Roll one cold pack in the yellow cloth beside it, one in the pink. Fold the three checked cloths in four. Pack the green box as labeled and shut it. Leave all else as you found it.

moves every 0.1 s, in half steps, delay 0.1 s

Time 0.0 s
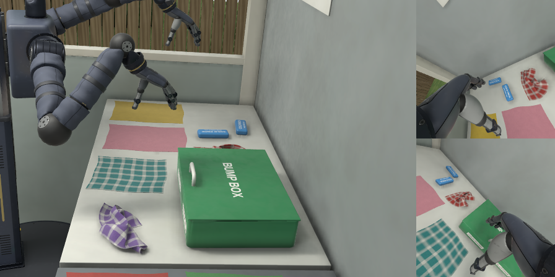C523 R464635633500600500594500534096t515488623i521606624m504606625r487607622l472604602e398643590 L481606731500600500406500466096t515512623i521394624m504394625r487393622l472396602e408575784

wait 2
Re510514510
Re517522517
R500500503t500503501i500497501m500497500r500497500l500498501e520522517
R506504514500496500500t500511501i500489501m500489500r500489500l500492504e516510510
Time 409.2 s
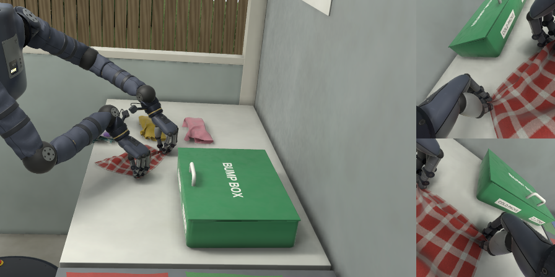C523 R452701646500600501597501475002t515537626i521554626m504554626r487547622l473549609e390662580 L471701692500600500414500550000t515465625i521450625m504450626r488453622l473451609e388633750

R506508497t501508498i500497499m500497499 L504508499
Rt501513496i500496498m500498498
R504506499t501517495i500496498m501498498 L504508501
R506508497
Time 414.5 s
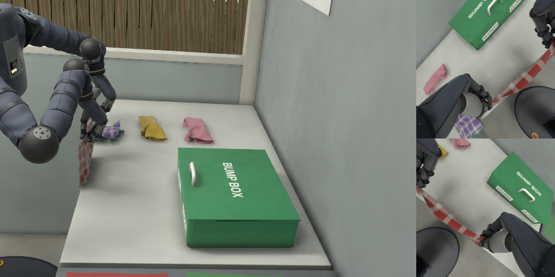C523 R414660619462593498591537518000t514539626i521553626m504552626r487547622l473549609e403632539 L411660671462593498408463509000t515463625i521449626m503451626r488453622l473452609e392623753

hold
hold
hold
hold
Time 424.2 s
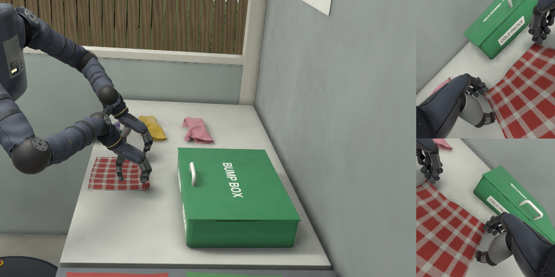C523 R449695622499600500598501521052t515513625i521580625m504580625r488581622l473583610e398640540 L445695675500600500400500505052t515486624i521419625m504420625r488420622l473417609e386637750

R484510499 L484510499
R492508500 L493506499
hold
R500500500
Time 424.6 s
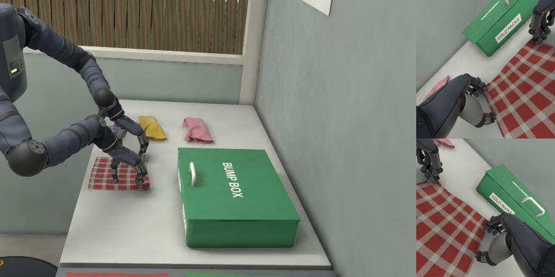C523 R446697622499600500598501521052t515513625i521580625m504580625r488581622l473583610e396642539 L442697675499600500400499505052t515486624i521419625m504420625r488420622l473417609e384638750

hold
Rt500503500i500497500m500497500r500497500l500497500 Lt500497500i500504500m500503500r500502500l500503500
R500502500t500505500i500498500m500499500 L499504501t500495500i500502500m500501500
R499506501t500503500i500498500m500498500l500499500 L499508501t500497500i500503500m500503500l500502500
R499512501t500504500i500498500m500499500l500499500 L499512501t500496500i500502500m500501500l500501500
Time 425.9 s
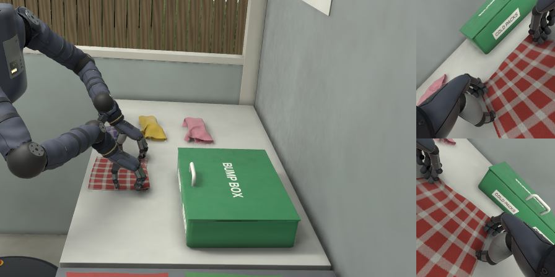C523 R446701622499600500598501521046t515516625i520577625m504577625r488578622l473580610e395644540 L442701675500600500400500505046t515484624i521423625m504423625r488422622l473420609e383640749

R500504500
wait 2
Rt500504500i501496500m500496500r500495500l500497500 Lt500496500i500504500m500504500r500505500l500503500
R503502500t500505500i501495500m500495500 L501504501t500495500i500505500m500505500
Rr500495500l500497500 L504504501r500505500l500504500
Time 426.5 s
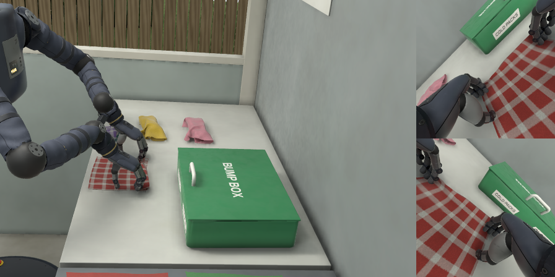C523 R446701622500600500598500521043t515517625i521575625m504576625r488576622l473578610e394644540 L442701675500600500400500505043t515482624i521424625m504424625r488424622l473422609e383640749

R504504501t500505500i500495500m500496500r500494500l500497500 Lt500496500i500505500m500505500r500506500l500504500
R504504501t500505500i500495500m500496500r499494500l500496500e507494501 L501504501t500496500i500505500m500505500r500506500l500504500
Rm500496500r499494500e506494500 L501504501t500496500i500505500r500506500l500504500
R504504499t501506500i500495500m500496500r500494500l499496500 L504506501t500496500i500505500m500505500r500506500l500504500
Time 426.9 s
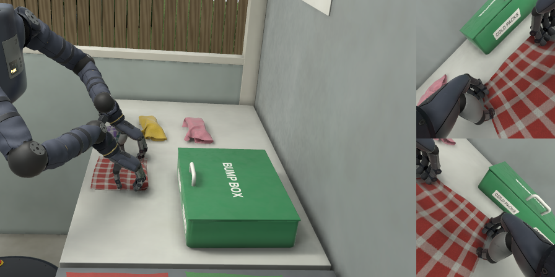C523 R447701622499600500598501521033t515522625i521569625m504570625r487569622l473574609e395643541 L442701675500600500400500505032t515477624i521430625m504431625r488431622l473426609e383640749

R504504499i500495500m500496500r500494500l499496500 Lt500496500i500505500m500505500r500506500l500504500
R506504500t500506499i500495500m500496500r500494500l500496500 L503504500t500495500i500505500r500506500l500505500
R506504500t500506499i500495500m500496500r500494500l500495500 L503504500t500495500i500505500m500505500r500506500l500505500
R506504500t500506500i500495500m500496501r500494500l500495500 L504506501t500495500i500505500m500505500r500506500l500505500
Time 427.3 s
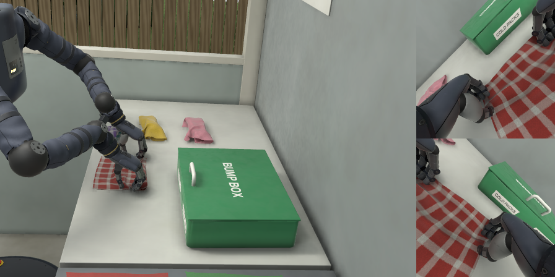C523 R448701622499600500598501521023t515526624i521564625m504565625r487562622l472570610e396643541 L443701675500600500400500505022t515473625i521435625m504436625r488438622l473432609e383640749

Ri500495500m500496500r500494500l500494500 Lt500495500i500505500r500506499l500505500e506494500
R503504500t500504500i500495500m500496500r500494499l500494500 L501504501t500495500i500505500m500505500r500506499l500506500
R504504499t500505500i500494500m500495500r500494499l500494500 L501504501t500495500i500505500m500505500r500506500l500506500
R504504499t500506500i500494500r500494500l500494500 L504506501t500495500i500505500m500505500l500506500
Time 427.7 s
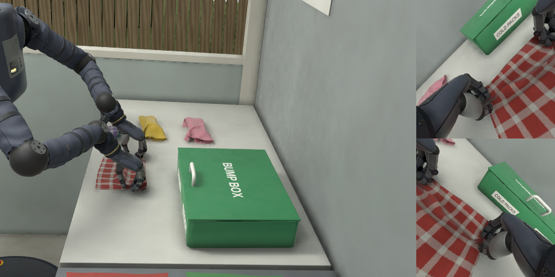C523 R448701622499600500598501521013t515531625i521558626m504560625r487554622l472562610e396643541 L444701675500600500400500505011t515467625i521441625m504442625r488446621l473438610e384639749

R504504499t500505500i500494500m500496500r500495500l500494500 Lt500494500i500505500m500505500r500505500l500506500
R504504499t500506499i500493499m500495500r500495500l500494500 L503504500t500494500i500505500m500505500r500505500l500506500
R506504500t500507500i500493499m500495500l500494500 L504506501t500493500i500506500m500505500l500506500
Ri500493498m500495500l500494500 Lt500496499i500506499m500506499l500506500
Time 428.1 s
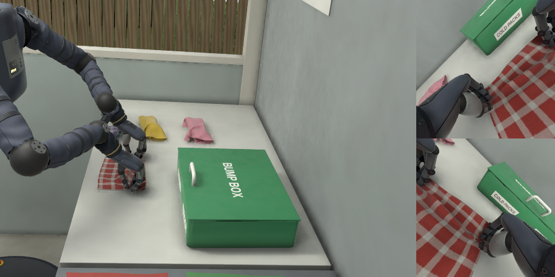C523 R449701622499600500598501521004t515535625i522553626m504555626r487548622l472555610e396643541 L445701675500600500400500505004t515465626i521446626m504446626r488452622l472446610e385639749

R506504500t501502499m500494499l500495499 L503506503i500507498m500507499
Rm500494499 L504506501t500490497i500504498m500503498
R504506499t501505498i499498499m500496499 L504506501t500485496i499505498m500502498
R504504499t501513497i499497499m500499499 L504506501t500483495i499505498m501502498
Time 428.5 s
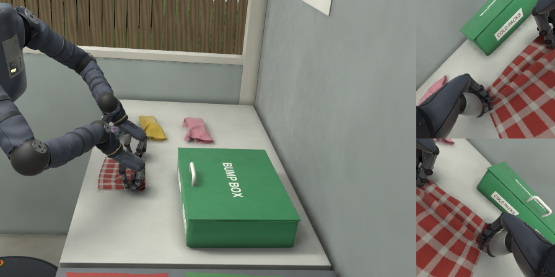C523 R450701622499600500598501521002t514533625i522550625m504550626r487547622l472549609e396643541 L445701675500600500400500505001t516465626i522449625m504450626r488453622l472451610e385639748

R504504499t502518496i498495498m500499498
R506504500 L504506501
R506504500 L506506503m500503499
R507506499
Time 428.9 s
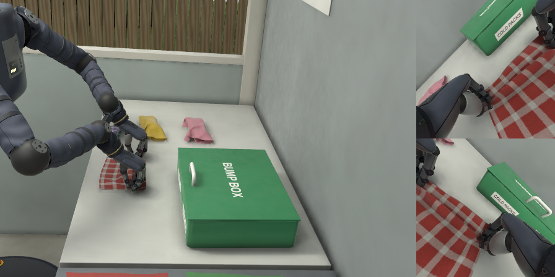C523 R450701622499600500598501522001t514536625i521552626m504552625r487547622l472549609e397643542 L446701675500600500400500505000t516463626i521448626m504449625r488453622l472451610e385639748

L504506501
hold
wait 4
R503502497t503519493i500490496m500495498 L503502503t501480494i499509497m500504498
R503496497t503524491i499488495m501494497 L503498503t501476491i499512495m500505497
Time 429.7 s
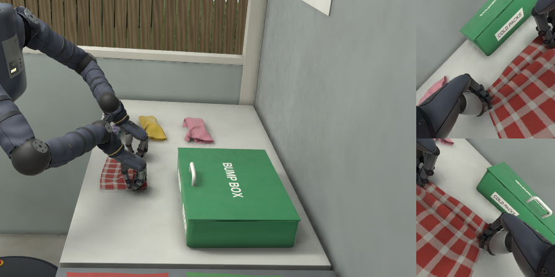C523 R451701623499600500598501522001t514537625i521552626m504552625r487547622l472549609e397643542 L446701675500600500400500505000t516463626i521448626m504449626r488453622l472451610e385639748

R504488499 L503490503t501476491
R503482500 L501480501
R503474500i499487495 L501474501
R503470500 L503470500
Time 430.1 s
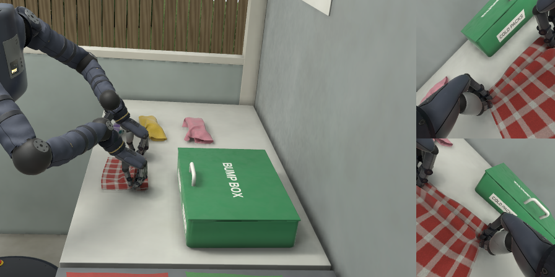C523 R451699622499600500598501521000t514538625i520553626m505552625r487547622l472549609e397642542 L447698676499600500400499505000t515461625i522448626m503449625r488453622l472451610e386638749

R504468499 L504468499t502477491
R506468500 L506466500
R508464500 L510464501
R513460501 L511460503
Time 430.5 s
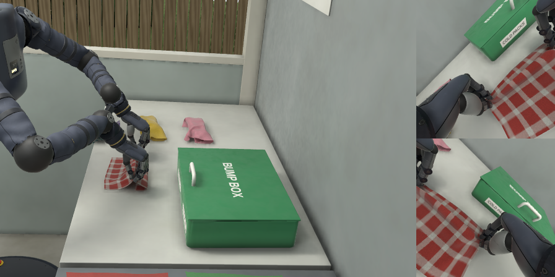C523 R452692622499600500598501521000t514538625i521552626m505552625r487547622l472549609e399640541 L448692675499600500400499505000t515461625i522448626m503449625r488453622l472451610e387636749

R517458500 L516458501
R521456501e520476503 L521456501
R524456501e520474503 L523458503
R524460501e518478504 L524460504
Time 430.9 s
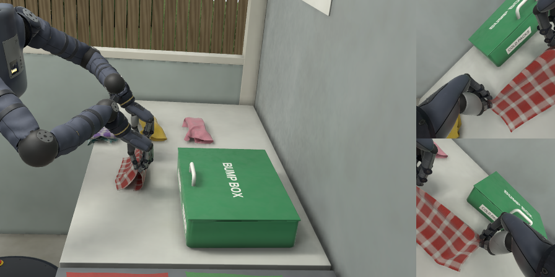C523 R456682622499600500598501521000t514538625i521552626m505552625r487547622l472549609e402636541 L452683676499600500400499505000t515461625i522448626m503449625r488453622l472451610e389632750

R521464501e516482504 L523464503
R523466500499500499500 L523466503
R523470500 L521470501e514482497
R520474500 L518474501e513482499
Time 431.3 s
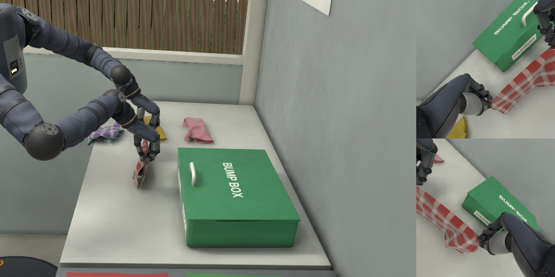C523 R461675623500600500598500521000t514538625i521552626m505552625r487547622l472549609e405631542 L456675677499600500400499505000t515461625i523448626m503449625r488453622l472451610e392629749

R514482500 L516482501
R510488501 L510488501
hold
L501496501
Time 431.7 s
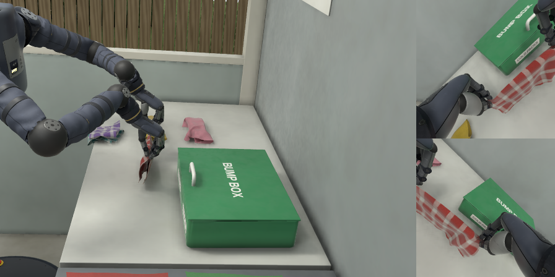C523 R464671623500600500598500521000t514538625i521552626m505552625r487547622l472549609e407629543 L459671677499600500400499505000t515461625i523448626m503449625r488453622l472451610e394626749

R500500500
hold
hold
hold
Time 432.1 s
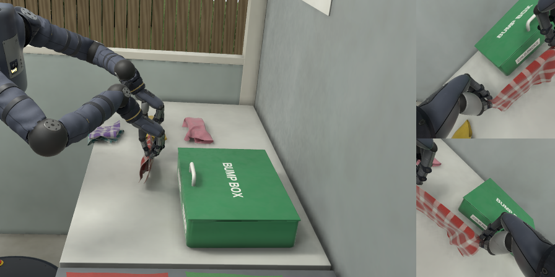C523 R464671623500600500598500521000t514538625i521552626m505552625r487547622l472549609e407629543 L459671677499600500400499505000t515461625i523448626m503449625r488453622l472451610e394626749

hold
hold
hold
hold
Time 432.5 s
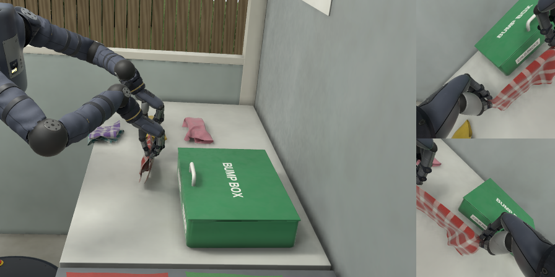C523 R464671623500600500598500521000t514538625i521552626m505552625r487547622l472549609e407629543 L459671677499600500400499505000t515461625i523448626m503449625r488453622l472451610e394626749

hold
hold
L500500500
hold
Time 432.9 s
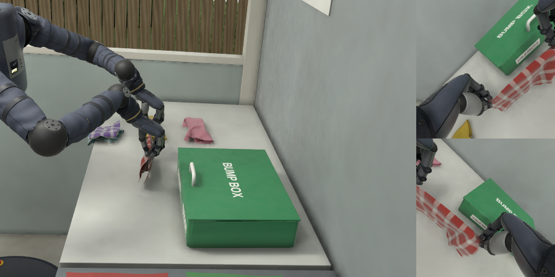C523 R464671623500600500598500521000t514538625i521552626m505552625r487547622l472549609e407629543 L459671677499600500400499505000t515461625i523448626m503449625r488453622l472451610e394626749

hold
hold
hold
hold
R487498499501500501500 L487500499
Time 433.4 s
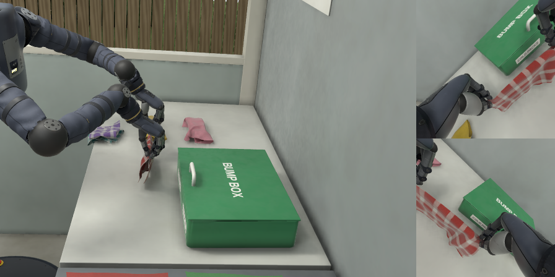C523 R464671623500600500598500521000t514538625i521552626m505552625r487547622l472549609e407629543 L460671677499600500400499505000t515461625i523448626m503449625r488453622l472451610e394626749

R472498497500500503500 L472498497500500503500
R453498496500500506500 L453498496500500506500
R439498493499500507500 L439496496499500507500
R429496492499500510500 L428498496500500508500
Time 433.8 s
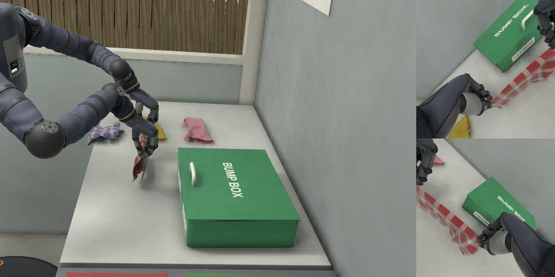C523 R457671622497600500598503521000t514538625i521552626m505552625r487547622l472549609e406630542 L452671676497600500400497505000t515461625i523448626m503449625r488453622l472451610e393627750

R424498494499500510500 L424500494500500511500
R424500494499500513500e489500483 L424500494500500511500
R424502494499500513500 L424500494499500513500
R425502493499500513500 L424502494500500514500e490498510
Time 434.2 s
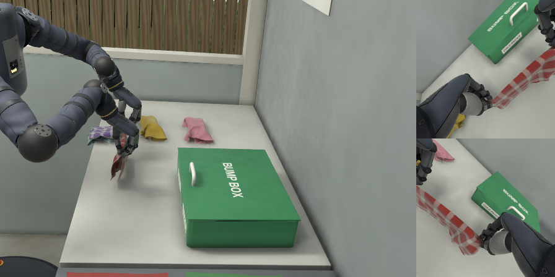C523 R441671621489599499597510521000t514538625i521552626m505552625r487547622l472549609e403631538 L436671675490599499401490505000t515461625i523448626m503449625r488453622l472451610e389627753

R424506494497500514500 L425506493500500514500e493500507
R429506494499500516500 L428508493499500513500
R435508494500500514500 L435508494499500513500
R449506494499500510500 L450506496500500511500
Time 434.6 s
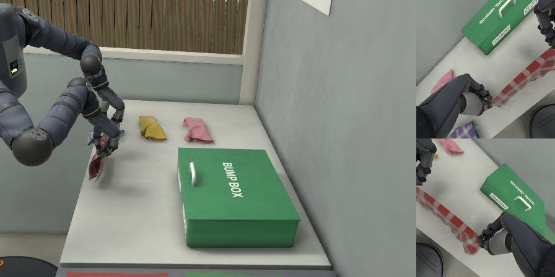C523 R425672619480598499596520521000t514538625i521552626m505552625r487547622l472549609e400632536 L420672674481598498402481505000t515461625i523448626m503449625r488453622l472451610e387628755

R463506497499500507500 L465504499500500508500
R482502499 L482504499
L494502500
hold
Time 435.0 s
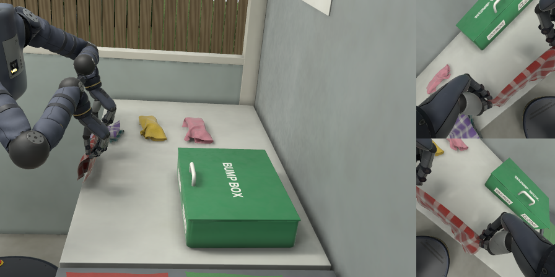C523 R418673619476597498595524521000t514538625i521552626m505552625r487547622l472549609e398634535 L413673673476597498403476505000t515461625i523448626m503449625r488453622l472451610e385629755

hold
hold
hold
hold
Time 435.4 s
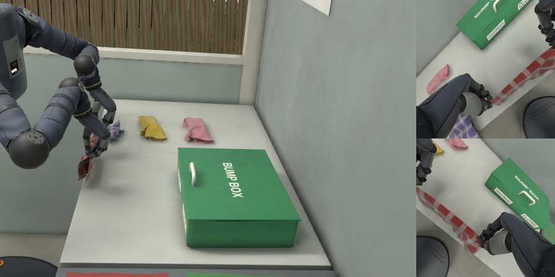C523 R418673619476597498595524521000t514538625i521552626m505552625r487547622l472549609e398634535 L413673673476597498403476505000t515461625i523448626m503449625r488453622l472451610e385629755

hold
hold
hold
hold
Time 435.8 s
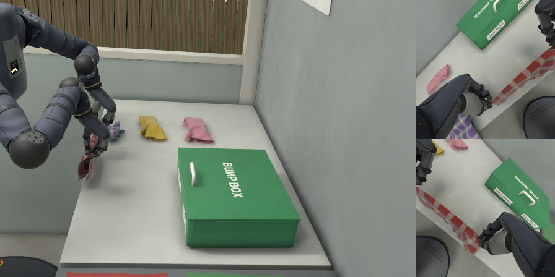C523 R418673619476597498595524521000t514538625i521552626m505552625r487547622l472549609e398634535 L413673673476597498403476505000t515461625i523448626m503449625r488453622l472451610e385629755

hold
hold
hold
R500504500 L500504500
R503508500500500503500 L503508500500500503500
